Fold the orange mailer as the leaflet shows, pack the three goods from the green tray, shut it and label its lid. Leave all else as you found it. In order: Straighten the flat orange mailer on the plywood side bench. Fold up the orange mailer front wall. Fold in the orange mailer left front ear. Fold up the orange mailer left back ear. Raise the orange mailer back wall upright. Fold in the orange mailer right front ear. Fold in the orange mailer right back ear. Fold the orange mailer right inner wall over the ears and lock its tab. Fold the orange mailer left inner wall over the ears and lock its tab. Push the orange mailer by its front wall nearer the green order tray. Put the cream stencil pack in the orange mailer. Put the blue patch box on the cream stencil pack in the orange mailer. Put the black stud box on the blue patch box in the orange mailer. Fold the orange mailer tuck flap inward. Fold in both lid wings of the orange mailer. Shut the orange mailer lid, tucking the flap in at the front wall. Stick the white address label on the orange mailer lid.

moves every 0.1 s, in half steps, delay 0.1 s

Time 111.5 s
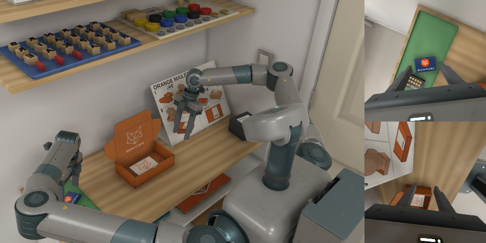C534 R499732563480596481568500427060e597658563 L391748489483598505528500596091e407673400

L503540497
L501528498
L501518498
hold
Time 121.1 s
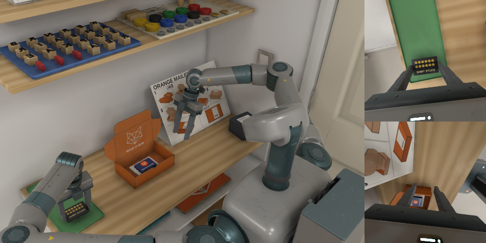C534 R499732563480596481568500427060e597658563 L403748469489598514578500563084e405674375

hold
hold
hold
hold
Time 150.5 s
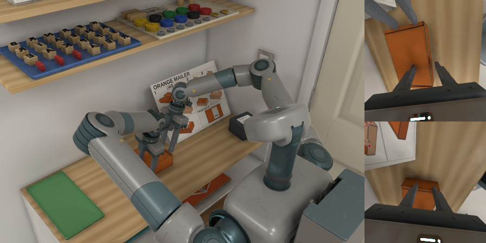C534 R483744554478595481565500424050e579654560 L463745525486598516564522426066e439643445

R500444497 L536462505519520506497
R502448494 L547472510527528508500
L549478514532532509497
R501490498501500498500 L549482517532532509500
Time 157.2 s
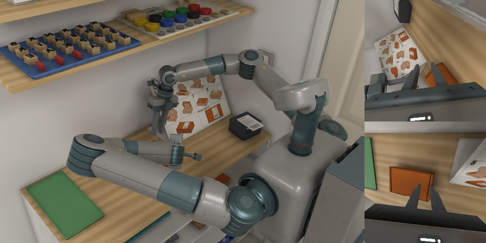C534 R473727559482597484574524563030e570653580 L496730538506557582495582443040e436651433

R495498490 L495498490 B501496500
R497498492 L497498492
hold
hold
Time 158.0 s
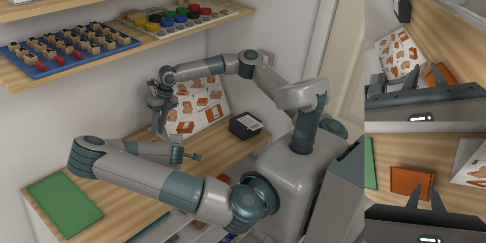C534 R472727559482597484574524563030e569653580 L496730537506557582495582443040e436651431

L582498534503504500500
L617500549506506500500
L625500554506506500500e543522639
L628502554506506500500e554524641
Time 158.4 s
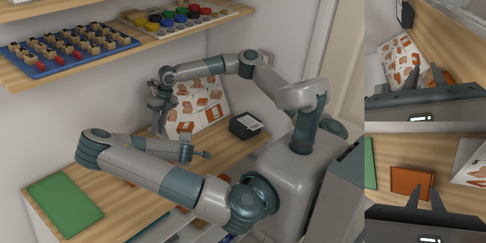C534 R472727559482597484574524563030e569653580 L508730543508556582494583444040e439653442

L628500554507506498497e563524638
L629502553507506498500
L629502553507508498500
L629504553507508498500
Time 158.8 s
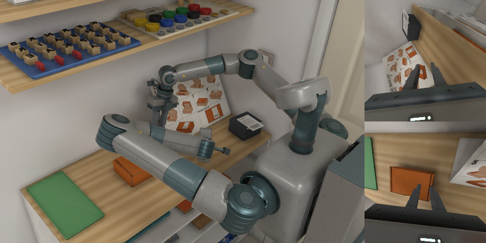C534 R472727559482597484574524563030e569653580 L529730552512553584493585447037e448657466

L627504553507508498500e583536608
L624506553508508499500e583536600
L621506550508508499497e585536591
L614508549508508499500e580536578
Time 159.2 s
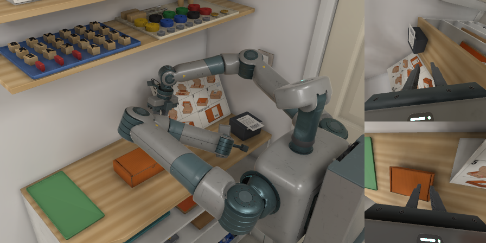C534 R473727559482597484574524563030e569653580 L549732561516550585491587451037e462662485

L608508547508508497500e577538567
L598508543508508497500e570538556
L590508540508508497500e564538548
L583508536510508498500e555538540
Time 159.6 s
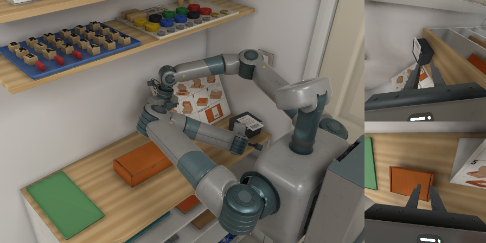C534 R473727559482597484574524563030e569653580 L564733569519547586490588454034e475668497

L574510534513508498497e552542535
L567512533521504494500e547570531
L560514529532498491500
L555516525540492488500
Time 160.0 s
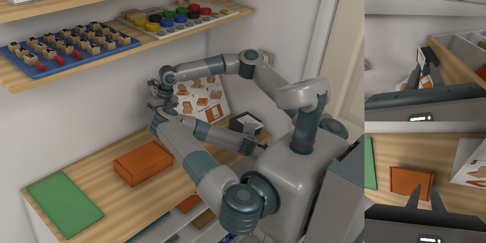C534 R473727559481597484574524563030e569653580 L577735575523540588490591461031e485675504

L550516522544490486500e546654508
L542518519547490486500e543668493
L535518515544490486500e537666479
L522512506532494491500e525622477
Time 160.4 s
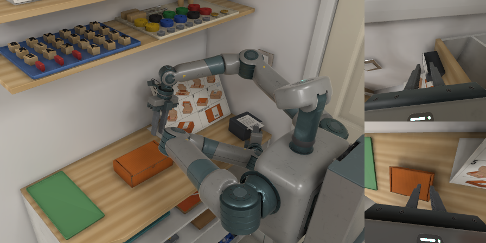C534 R473727559481597484574524563030e569653580 L586739580521514597499599486031e492698507

L511506502518496495500
L504500498
hold
hold
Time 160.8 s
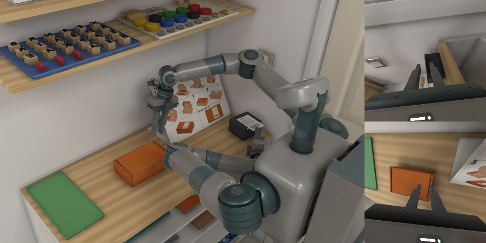C534 R473727559481597484574524563030e569653580 L589740581518503598502600497031e496713504

hold
L504498522e501522493
L509498545e508526494
L511498555e513520498
L509496548
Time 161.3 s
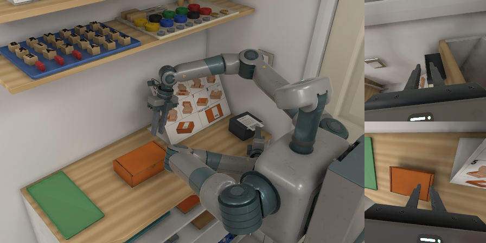C534 R473727559481597484574524563030e569653580 L589740584518503598502600497031e497716503

L506496529
hold
hold
L501498498500500500487
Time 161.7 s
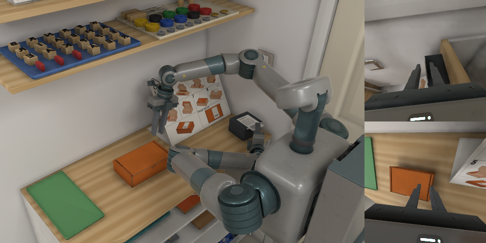C534 R473727559481597484574524563030e569653580 L590740591518503598502600497031e499717504

hold
hold
L500498497
L500498497500500500482
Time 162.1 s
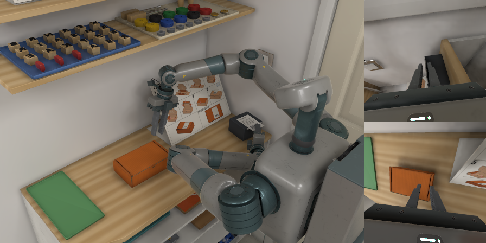C534 R473727559481597484574524563030e569653580 L591740591518503598502600497018e499717504

hold
L500500497
L500494497500500500500
L500486497
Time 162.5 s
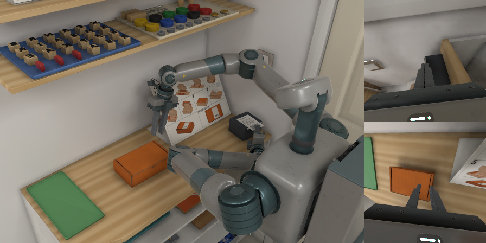C534 R473727559481597484574524563030e569653580 L591740591518502598502600497000e499716504

L500468497
L494450495
L462444483e454460494
L423446469500498500500e425458479
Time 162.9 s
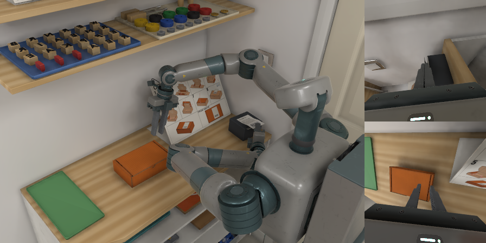C534 R473727559481597484574524563030e569653580 L590736591519503598502600497000e498714505

L392460459e401464461
L382472452500496500500e393472449
L380486445e393482437
L381492441502496501500e392486429
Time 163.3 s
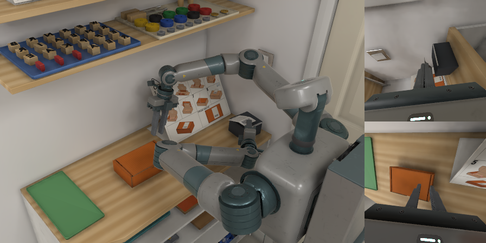C534 R473727559481597484574524563030e569653580 L578729586518503598502600496000e484708500

L380496437e394488420
L380496437503496500500e397488414
L380498434501496498500e396484406
L380500434e401486397
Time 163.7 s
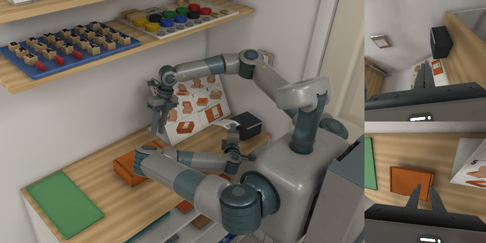C534 R473727559481597484574524563030e569653580 L556728576515503599502600497000e467705487

L379498431500496500500e405484390
L379498431e410478384
L379500431500496500500e414476377
L381500433e421476369
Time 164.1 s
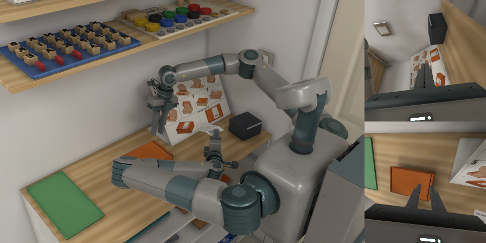C534 R473727559481597484574524563030e569653580 L536728564513503599502600497000e451703470

L381500433500496500500e430480364
L381498433e435476355
L380500434502496501500e444476352
R497498497 L380500437e454474350
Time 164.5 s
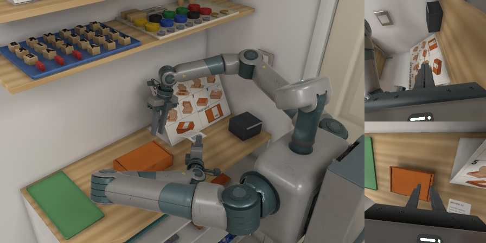C534 R472727559482597484574524563030e569653580 L516729553512503599502600497000e439699448

R475504486501500498500 L380502440500496500500e464474354
R447512475503500497500 L379502444500496500500e474476357
R425516464504498495500 L378506448e484484361
R421518463 L377510453500496500500e492488370
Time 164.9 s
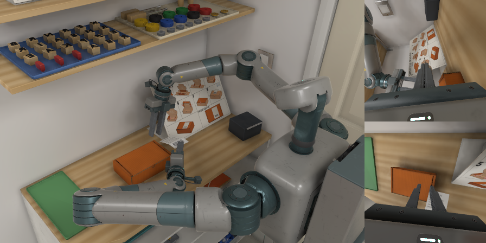C534 R469728557482597485574523563030e565654578 L496729543510503600502600497000e432694424

R443512471 L376520460e498496381
R471506485 L383526466500496500500e502502401
L416522477
hold
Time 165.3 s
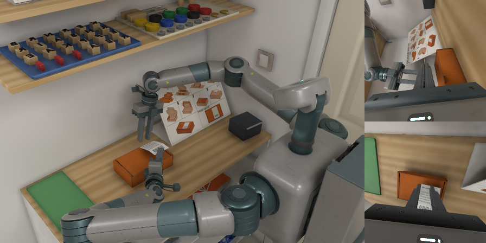C534 R458731552484598486574521564030e554657569 L476732536508502600503600497000e432693403

hold
hold
L500498500
hold
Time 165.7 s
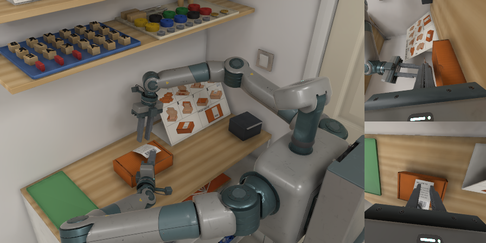C534 R458731552484598486574521564030e554657569 L470734534507502600503600497000e432694399

hold
hold
R504498501 L506496502
L507494504
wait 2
